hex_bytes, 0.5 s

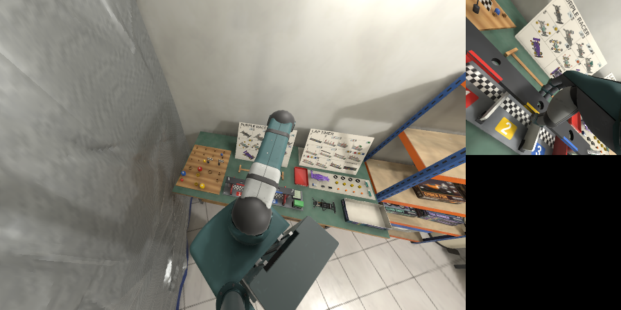R 173 943 445, 13 99 -2, 22 -1 98, 40, tips 14 19 124, 24 74 125, 7 74 125. Base. Camera 1053, 0 81 59, 100 0 0

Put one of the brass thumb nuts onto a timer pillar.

8008008008008008007898147B0802800868801802853801800800800
